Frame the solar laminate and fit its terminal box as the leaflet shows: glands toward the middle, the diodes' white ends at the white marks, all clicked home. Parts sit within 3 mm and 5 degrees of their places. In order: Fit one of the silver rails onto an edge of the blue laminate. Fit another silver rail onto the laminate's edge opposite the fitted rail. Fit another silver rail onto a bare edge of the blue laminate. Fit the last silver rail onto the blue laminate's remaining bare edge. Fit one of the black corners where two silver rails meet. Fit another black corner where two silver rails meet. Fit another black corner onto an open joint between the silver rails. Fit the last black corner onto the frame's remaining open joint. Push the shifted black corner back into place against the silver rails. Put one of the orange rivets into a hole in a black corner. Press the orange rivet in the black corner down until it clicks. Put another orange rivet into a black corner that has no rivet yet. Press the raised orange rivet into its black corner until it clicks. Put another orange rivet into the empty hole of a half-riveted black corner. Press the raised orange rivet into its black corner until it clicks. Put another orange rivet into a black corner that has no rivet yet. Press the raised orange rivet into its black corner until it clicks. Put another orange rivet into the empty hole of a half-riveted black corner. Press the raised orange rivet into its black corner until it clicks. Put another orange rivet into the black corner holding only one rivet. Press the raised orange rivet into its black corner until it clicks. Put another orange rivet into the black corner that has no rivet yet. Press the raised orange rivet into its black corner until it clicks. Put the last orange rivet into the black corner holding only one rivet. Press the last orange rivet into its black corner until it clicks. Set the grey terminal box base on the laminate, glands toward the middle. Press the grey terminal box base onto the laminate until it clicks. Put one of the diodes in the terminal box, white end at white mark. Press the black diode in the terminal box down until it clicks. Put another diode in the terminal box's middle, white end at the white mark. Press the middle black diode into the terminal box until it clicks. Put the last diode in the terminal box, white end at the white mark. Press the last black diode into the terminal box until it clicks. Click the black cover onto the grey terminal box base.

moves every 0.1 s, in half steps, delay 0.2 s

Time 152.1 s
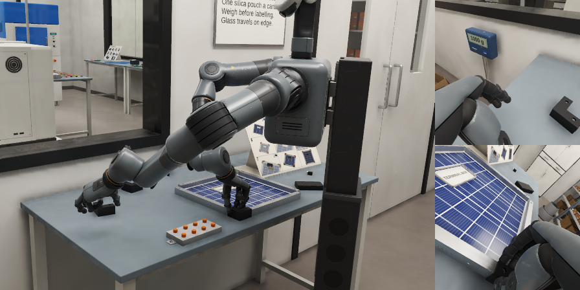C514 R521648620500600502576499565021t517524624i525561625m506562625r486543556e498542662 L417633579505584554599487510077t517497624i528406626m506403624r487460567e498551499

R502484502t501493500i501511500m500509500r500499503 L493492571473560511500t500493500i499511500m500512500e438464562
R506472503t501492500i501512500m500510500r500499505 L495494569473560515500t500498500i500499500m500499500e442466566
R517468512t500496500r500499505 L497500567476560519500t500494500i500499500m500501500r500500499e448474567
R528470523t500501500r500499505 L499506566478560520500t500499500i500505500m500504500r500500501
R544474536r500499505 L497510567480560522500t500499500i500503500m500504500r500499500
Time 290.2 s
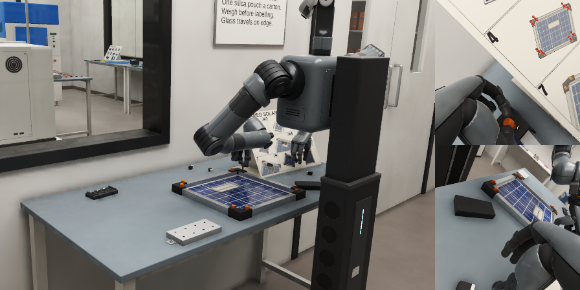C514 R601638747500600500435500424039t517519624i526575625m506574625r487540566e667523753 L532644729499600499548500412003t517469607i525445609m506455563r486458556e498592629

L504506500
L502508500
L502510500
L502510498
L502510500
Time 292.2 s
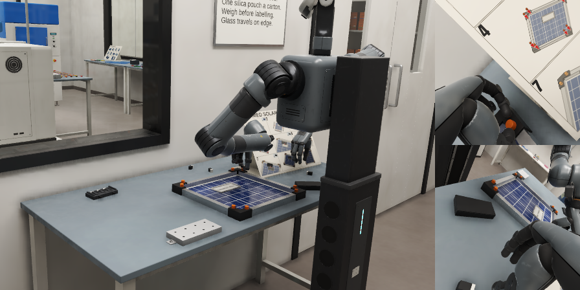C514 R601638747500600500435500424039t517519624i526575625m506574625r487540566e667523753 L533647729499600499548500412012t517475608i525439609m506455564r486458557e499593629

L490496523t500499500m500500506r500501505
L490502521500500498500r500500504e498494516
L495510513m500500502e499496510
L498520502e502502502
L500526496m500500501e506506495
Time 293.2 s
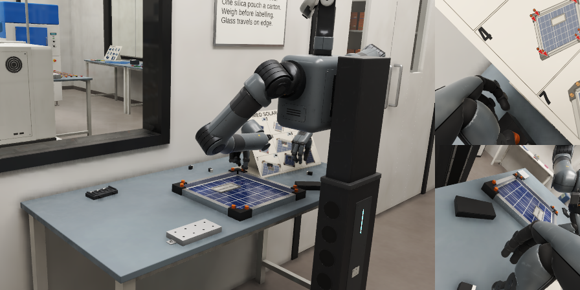C514 R602638746500600500435500424039t517519624i526575625m506574625r487540566e667523753 L531648734501600500548500412018t517477605i526429609m506456575r487460566e499592632

L496520498t501503505
L496502500
L498482502
L498474502t501504503
L498472500t500501500
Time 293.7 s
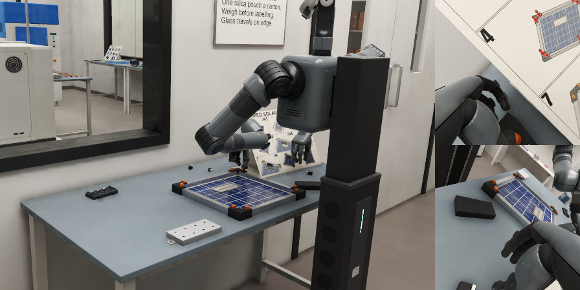C514 R602638747500600500435500424039t517519624i526575625m506574625r487540566e667523753 L531647734501600499548499412019t517478608i526429609m506456575r487460566e499592633

L493472493t500499499
L487468489t499498498
L483468490
L483472490e483484490
L491482493
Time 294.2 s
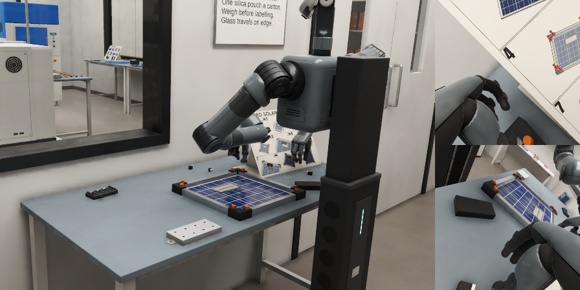C514 R602638747500600500435500424039t517519624i526575625m506574625r487540566e667523753 L529639733500600500548500412020t517479608i526429609m506456575r487460566e497590632

hold
hold
hold
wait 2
Lt500501501i500499502m500500501
Lt500505507i501492509m500499511
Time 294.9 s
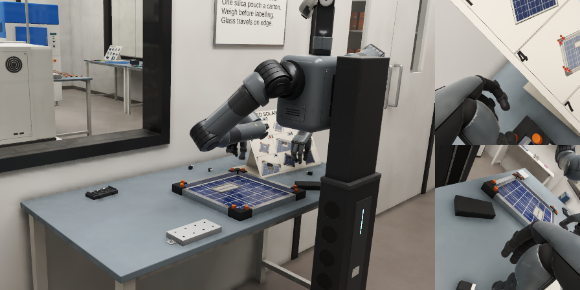C514 R602638747500600500435500424039t517519624i526575625m506574625r487540566e667523753 L527636732500600500548500412020t517478608i526429609m506456575r487460566e495588630

Lt500517514i502479514m500486533
Lt500528513i502472512m500456546
Lt500526506i502479504m500442535
Lm500459515
Lt500508499i500496499m500475501
Li501494498
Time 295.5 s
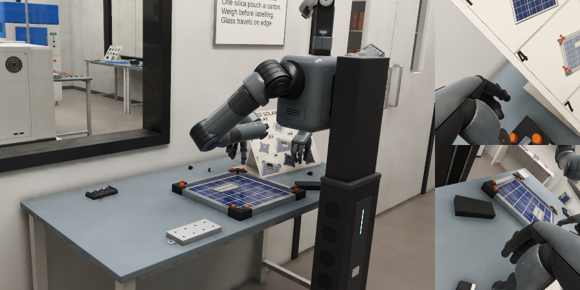C514 R602638747500600500435500424039t517519624i526575625m506574625r487540566e667523753 L527636732500600500548500412081t517505623i529398625m506418624r487460566e495588630

Lm500494499
hold
L491500495500498500500t500495502i500505501m500506500
L477500488t500490502i499511501m500511500
L457502476500498500500t500489501i499509500m500512500
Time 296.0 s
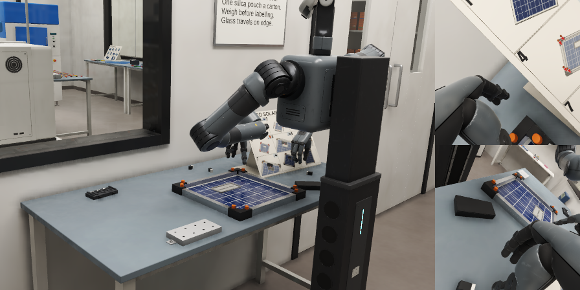C514 R602638747500600500435500424039t517519624i526575625m506574625r487540566e667523753 L527636732500600500548500412096t517513622i529396624m506393625r487460566e495588630

L436504464500496500500t500496501i500500499m500505500
L419506452500494500500i500500499m500504500e469472435
L404506445500494500500m500502500e467462427
L394506440500494500500t500501499e472456420
L389506439500492500500t500500499e478454422
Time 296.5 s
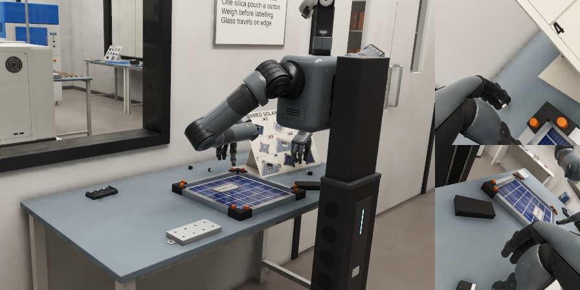C514 R602638747500600500435500424039t517519624i526575625m506574625r487540566e667523753 L514637724500600500551500414082t517503624i528405625m506405625r487460566e490585619

L391504438500492500500t500498499e483452429
L389506439500490502500t500496500e487450435
L392506440500490502500t500497501i500501500m500502500
L390506441500490500500t500494501i500504500m500504500r500499498
L391506438500490500500t500499500i500499500m500501500r500499500
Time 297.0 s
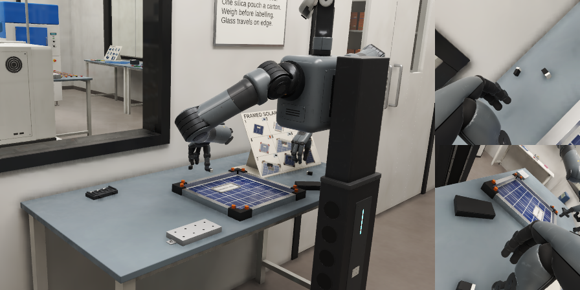C514 R601638747500600500435500424039t517519624i526575625m506574625r487540566e667523753 L485638708500600500557500418079t517502624i528407625m506407625r487460566e484572599

L389506437498490500500t500496500i500501500m500501500r500500499
L391506438498490500500t500502499i500498500m500498500r500500501e495456472
L389506439500490502500m500498500e496460478
L392506440500490502500r500500501
L391506438500490500500
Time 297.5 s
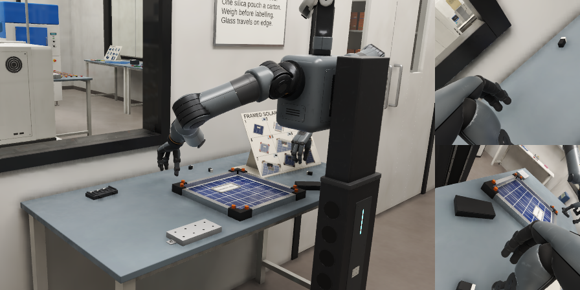C514 R602638747500600500435500424039t517519624i526575625m506574625r487540566e667523753 L455640691500600499564499423072t517497624i528408625m506409625r487460566e483560588

L389504439500490500500
L389506439500490502500
L392506440500492502500
L391506438500492500500
L398506444498494500500
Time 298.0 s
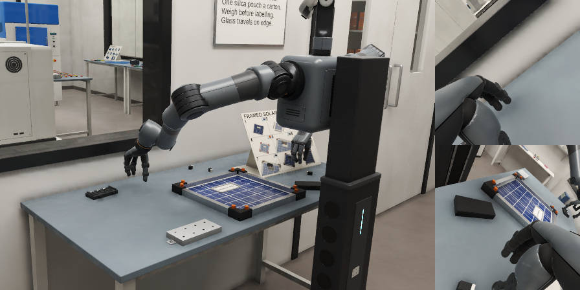C514 R602638747500600500435500424039t517519624i526575625m506574625r487540566e667523753 L426641674500600500571500429076t517500623i528407625m506407625r487460566e482553586

L413506452498494502500
L432506463500496502500e485498532
L455510474
L472508485
hold
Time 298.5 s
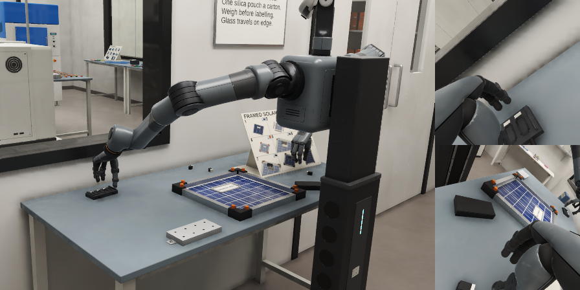C514 R601638747500600500435500424039t517519624i526575625m506574625r487540566e667523753 L401643660500600499574500433076t517500623i528407625m506407625r487460566e479552593

R500500500 L498500498
hold
hold
L500508502500498500500t500494500i500504500m500505500
L502516502498496500500
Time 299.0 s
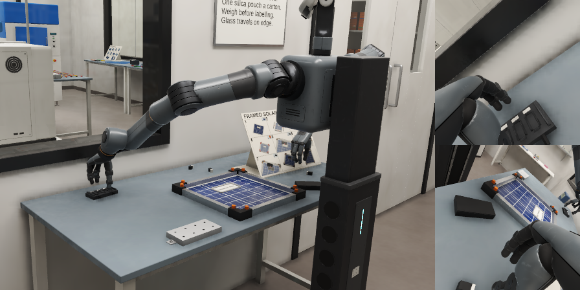C514 R601638747500600500435500424039t517519624i526575625m506574625r487540566e667523753 L397644658499600499574500433076t517500623i528407625m506407625r487460566e478552595

L502526502t500494500i500504500m500505500
L502532500t500495500i500504500m500505500
L500526500t500495500i500504500m500505500
L500516500t500495500i500504500m500505500
Lt500495500i500504500m500505500
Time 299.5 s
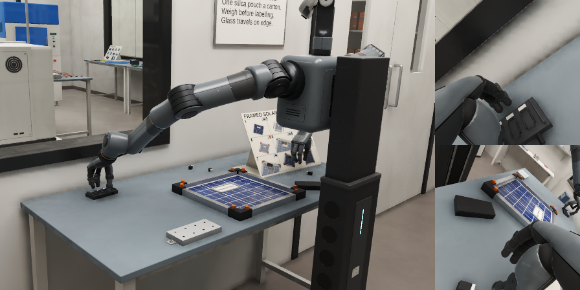C514 R601638747500600500435500424039t517519624i526575625m506574625r487540566e667523753 L398649658499600499576500435064t517493623i527412625m506414625r487460566e478556597

L502502500t500496500i500504500m500505500
Lt500496500i500504500m500505500
L500500500t500501500i500505500m500499500
Li500505500m500499500
Lt500499500i500500499m500501500
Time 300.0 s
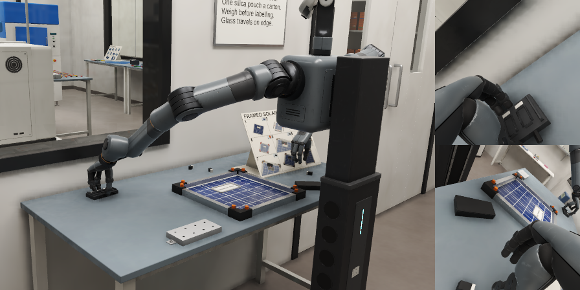C514 R601638747500600500435500424039t517519624i526575625m506574625r487540566e667523753 L398651658499600499576500435052t517488624i527419625m506420625r487460566e478557598

Lt501486499i500505500m500507499r500500499
Lt502473496i499510499m500513497r500500497
Lt503466492i499516497m500516495
Li499516497m500516495r500500497
Lt503467492i499518497m500518495r500500497
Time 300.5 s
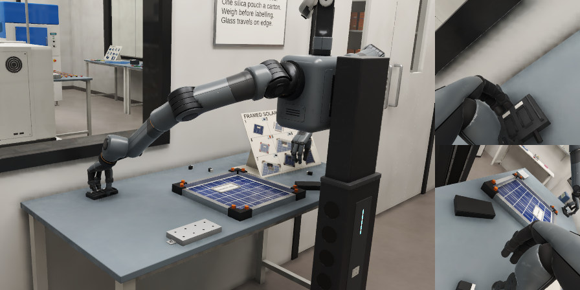C514 R601638747500600500435500424039t517519624i526575625m506574625r487540566e667523753 L398651658499600498576500435049t517486624i526421625m506421625r487459565e478557598

Lr500500497
Lr500500497
L500500502
Lt503466491r500499497
hold
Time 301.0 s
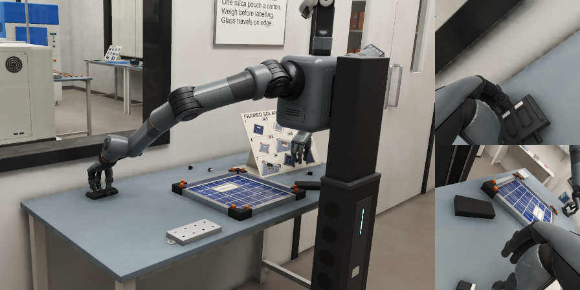C514 R601638747500600500435500424039t517519624i526575625m506574625r487540566e667523753 L398651658499600499576500435048t517486624i526421625m506421624r487459560e478557598

hold
L502484500r500499499
L508466501
L523450506
L545444510
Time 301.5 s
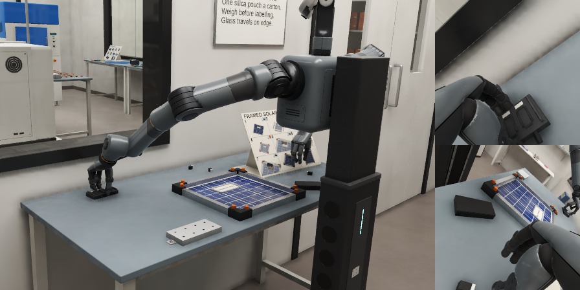C514 R601638747500600500435500424039t517519624i526575625m506574625r487540566e667523753 L398650659499600499576500435048t516486624i526422625m506421624r487458557e478556598

L572450517502502498500
L599464522
L613478527500502500500
L619488528500504500500
L624494530500504498500
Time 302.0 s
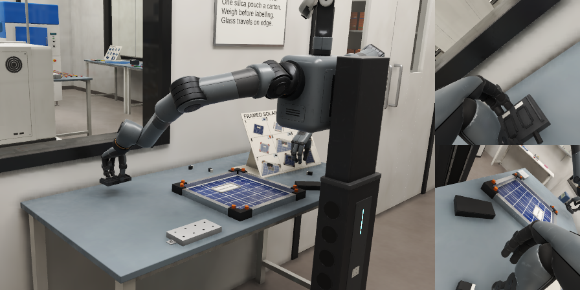C514 R601638747500600500435500424039t517519624i526575625m506574625r487540566e667523753 L413638662500600499575500434048t516486624i526422625m506421624r486458557e482547585

L624496530500504498500
L622496530e509500487
L622498530500504498500e507506491
L622500530e506518495
L622502530500504498500e506532499
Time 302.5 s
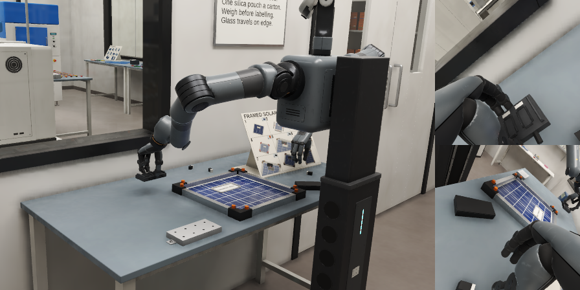C514 R601638747500600500435500424039t517519624i526575625m506574625r487540566e667523753 L445636670499600499573500432048t516486624i526422625m506421624r486458557e486546577

L621502528e506542503
L619502528500504500500e505548510
L621504528
L622506530500504500500
L620510530
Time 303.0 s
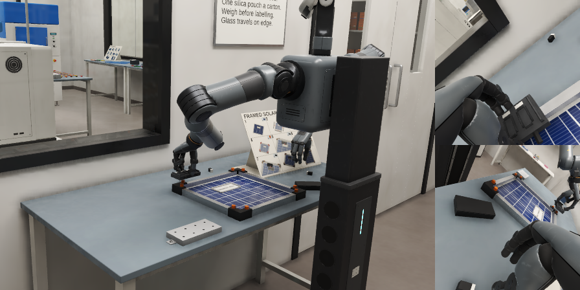C514 R601638747500600500435500424039t517519624i526575625m506574625r487540566e667523753 L478636678499600499571500430048t516486624i526422625m506421624r486458557e488555577

L613516527
L597526523500502498500e524572538
L574536519
L541538512
L519536504
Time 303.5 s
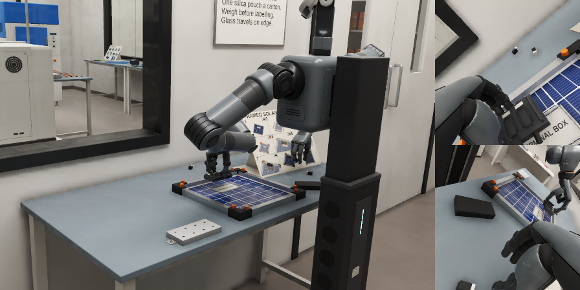C514 R601638747500600500435500424039t517519624i526575625m506574625r487540566e667523753 L509640686499600499570500428048t516486624i526422625m506421624r486458557e493576585

L506522499
hold
Lt505466491
hold
L500500500
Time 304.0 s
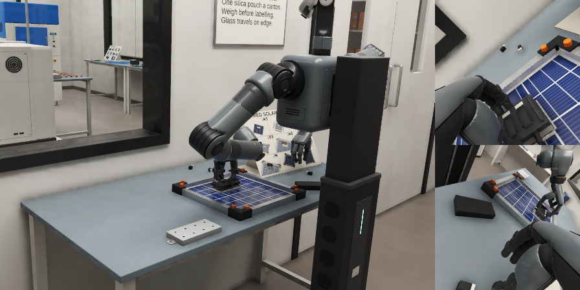C514 R601638747500600500435500424039t517519624i526575625m506574625r487540566e667523753 L515647688500600499569499428048t516486624i526422625m506421624r486458557e497582588

L500502498500502500500
L502506496
L501508494
L502508496
L500508498
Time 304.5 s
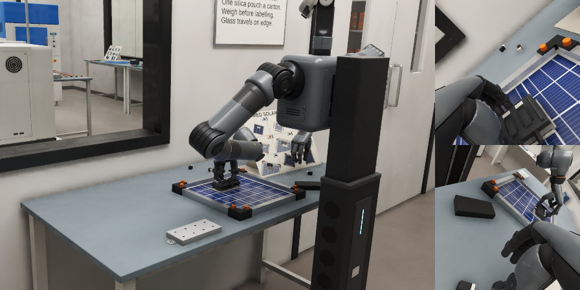C514 R601638747500600500435500424039t517519624i526575625m506574625r487540566e667523753 L515647687500600499569499427048t518486624i526421625m506421624r486458557e497582588

L500508500
hold
hold
hold
L500502500t501482497i499509499m500509498
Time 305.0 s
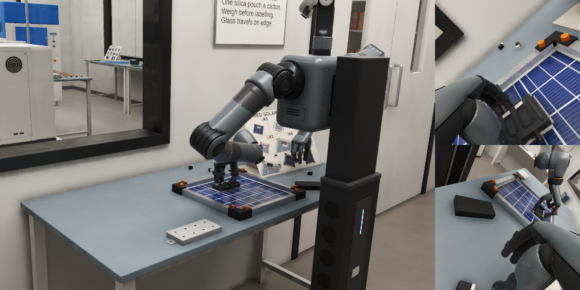C514 R601638747500600500435500424039t517519624i526575625m506574625r487540566e667523753 L515649687500600499569499427048t518486624i526421625m506421624r486458557e497583587

Lt500499500i500501500m500501500
Lt500501500i500499500m500499500
L500500500t500501500i500498500m500498500
L500498500t500501500i500498500m500498500
L500496500t500502500i500497500m500498500
L500486500t500507500i501494500m500494500r500501504
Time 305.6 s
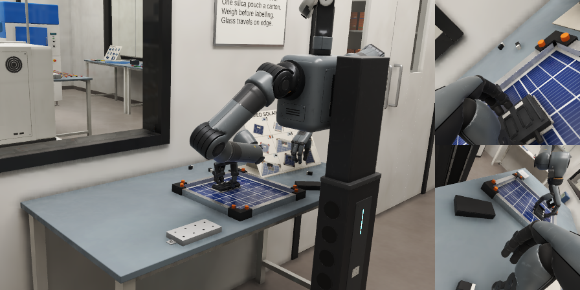C514 R601638747500600500435500424039t517519624i526575625m506574625r487540566e667523753 L515650687500600499569499427053t517488624i527420625m506420625r486458557e497583587

L496478502t500504500i500496500m500496500r500501505
L483480514504500496500t500502500i500499500m500498500r500501505
L471488527507500493500t500499500r500501505e480484506
L467496531509500491500r500501505
L469502529509500493500
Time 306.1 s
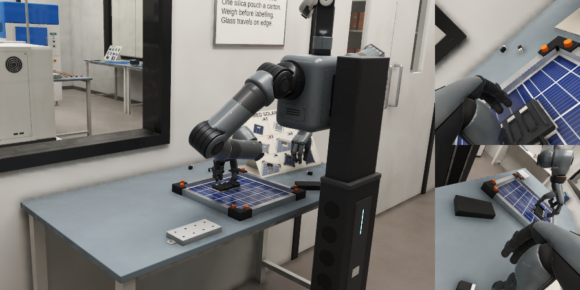C514 R602638747500600500435500424039t517519624i526575625m506574625r487540566e667523753 L514646688501600500569499427062t517493624i527414625m506415625r487459562e496581587

L481512516
L494520505
L500524498
L499530494t500499500
L499532494t500498500
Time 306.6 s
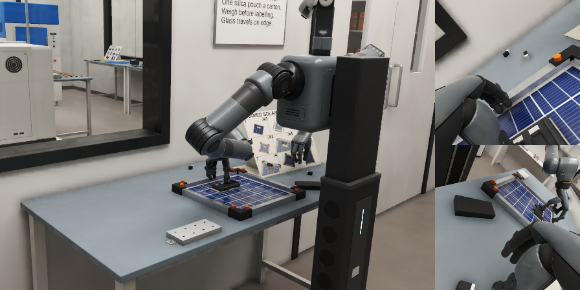C514 R601638747500600500435500424039t517519624i526575625m506574625r487540566e667523753 L508647694505600505569500427062t517493624i527415625m506415625r487460567e494580589

L499530494500500500500
hold
Lt502497501
L499524492t502495501i500502500m500503500
L499504494t501493501i500504500m500505500
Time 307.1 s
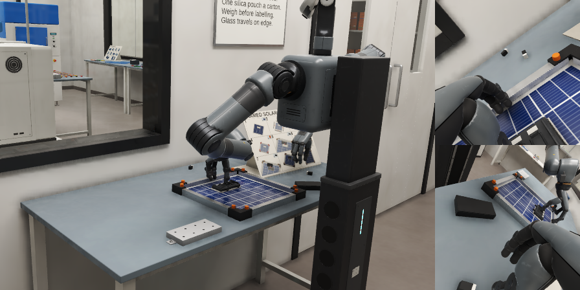C514 R602638747500600500435500424039t517519624i526575625m506574625r487540566e667523753 L508648694507600504568498427062t516493623i527415625m506415625r487460567e494580590

L500482496i500504500m500505500
L498472502t500497500i500501500m500501500
L498472502t501487499i500506500m500506499r500500498
L499478514t502477496i499512499m500511498r500500497e489492513
L495480531500502502500t500498500i500502500m500502500r500500501e487500529
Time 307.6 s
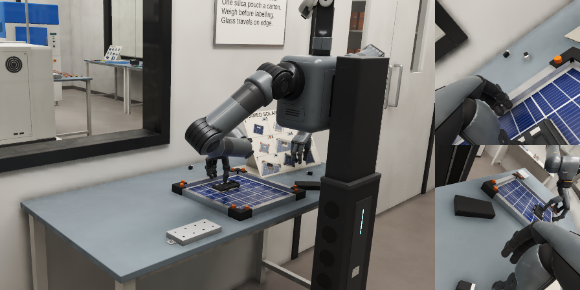C514 R601638747501600500435500424039t517519624i526575625m506574625r487540566e667523753 L508645694506600505569499427052t517487624i527419625m506419625r487460567e494579589

L490486559498506502500t499510501i500496500m500496501r500500502e485514554
L486492584496510502500e485520576
L483494608496514504500m500497500e486520598
L482496618497514506500e489514610
L482500622497514506500
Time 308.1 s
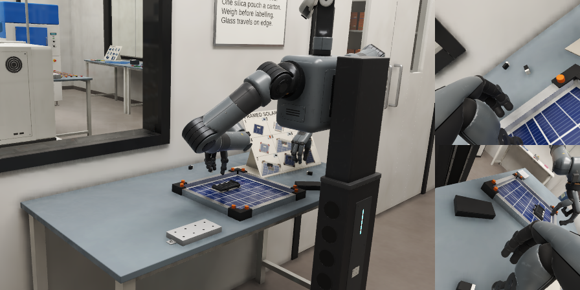C514 R601638747500600500435500424039t517519624i526575625m506574625r487540566e667523753 L506641706505600504566500424046t517483624i526421625m506422625r487460567e490581600

L480504621496516504500
L480510606498514504500
L484518586500510504500
L491526553
L495528527
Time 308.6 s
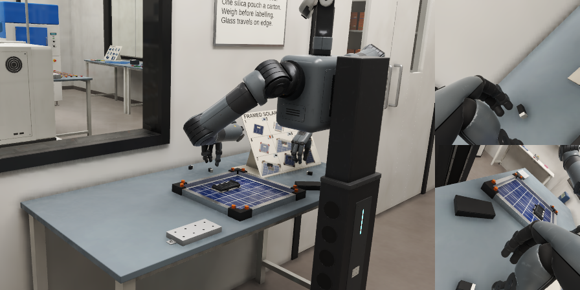C514 R602638747500600500435500424039t517519624i526575625m506574625r487540566e667523753 L500641737500600499555499416049t517485624i527421625m506421624r487460567e490583629

L497518508
hold
hold
hold
hold
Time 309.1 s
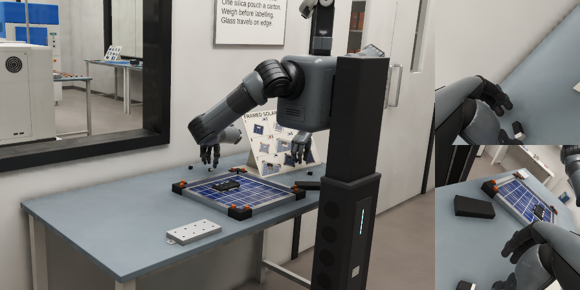C514 R601638747500600500435500424039t517519624i526575625m506574625r487540566e667523753 L499646745500600499553500415049t517485624i527421625m506421624r487460567e493584636

L502506498500510500500t500493500i500505500m500505500e492490499
L502514498500518500500
L500520498500516502500t500494500i500505500m500505500
L500524498t500495500i500505500m500505500
L500518498500502500500t500496500i500505500m500505500
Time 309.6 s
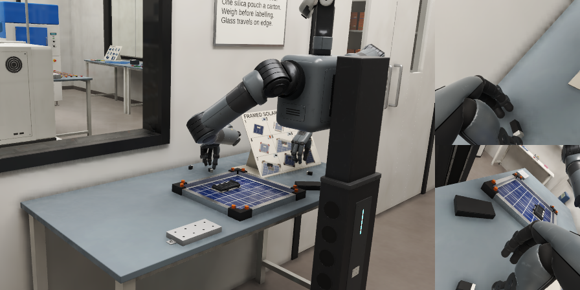C514 R601638747500600500435500424039t517519624i526575625m506574625r487540566e667523753 L499648745499600500546500411039t517480624i526425625m506425624r487460567e491583636

R500500500 L500512500t500496500i500505500m500505500
L502506502t500495500i500505500m500505500
Lt500495500i500505500m500505500
L498500498t500495500i500505500m500505500
Lt500500499i499505500m500499500
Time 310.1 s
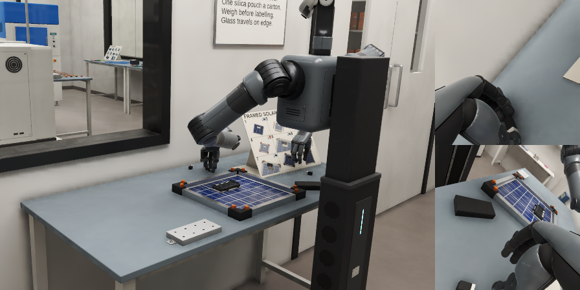C514 R601638747500600500435500424039t517519624i526575625m506574625r487540566e667523753 L499652745499600500544500410025t517474624i525432625m506433624r487460567e492584636

Lt500497499i500501500m500501500
Lt501492498i500502499m500503499r500500499
L500500500t501490498i500502499m500504499r500500497
Li500503499
L500498500i500504499r500500497
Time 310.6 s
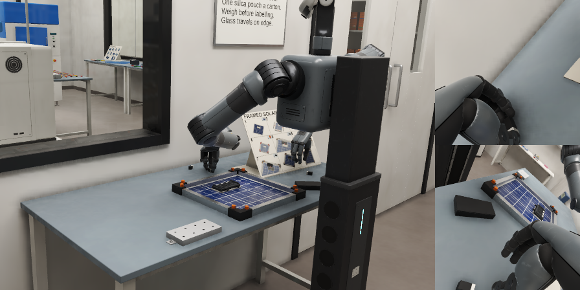C514 R601638747500600500435500424039t517519624i526575625m506574625r487540566e667523753 L499652744499600500544500410021t517472624i525435625m506434625r487460566e492584636

L500484498500502500500m500504498r500500497
L500466496500506500500r500500497
L499444490500516500500r500500497
L498432478500528500500r500500497
L494432458500538498500t500491498i500504499m500505499
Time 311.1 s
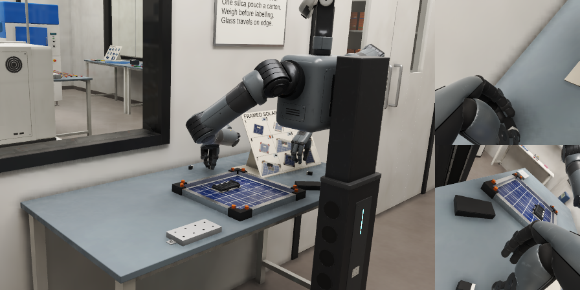C514 R601638747500600500435500424039t517519624i526575625m506574625r487540566e667523753 L499647744499600500541500409021t517471624i525435625m506434624r487460561e491583635

L488440439498546498500t501490498i500505499r500499498e446426439
L484454421498554500500e449414429
L483468411500560500500m500506498r500499499
L485480409500560498500r500499499
L485488409498562498500
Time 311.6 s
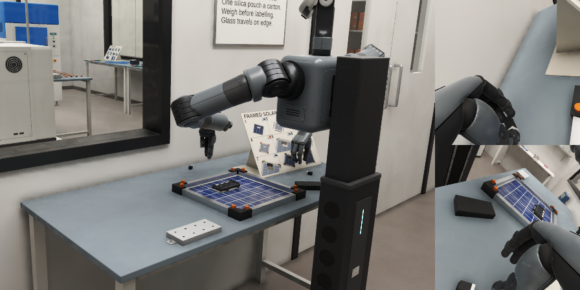C514 R601638747500600500435500424039t517519624i526575625m506574625r487540566e667523753 L496632729498600500502500400020t517471624i525436625m506434625r487459558e479567621

L483494411498562498500
L481500411498560498500
L483506409498560498500
L483512407498562498500
L483518407498560498500
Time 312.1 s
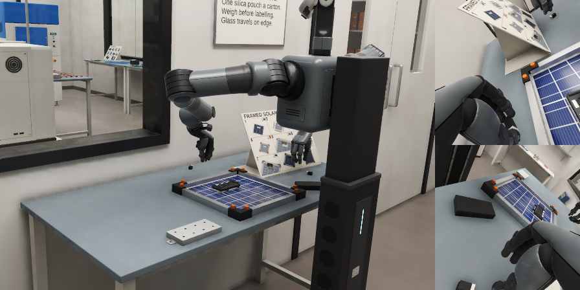C514 R601638747500600500435500424039t517519624i526575625m506574625r487540566e667523753 L492630705498600500448499415020t517471624i525436625m506434625r487458557e474544606

L483522407498556498500
L483524413498548498500
L486524423498538498500t499491498r500499499
L490520443498528500500
L492514461498518500500t499492498i500503499
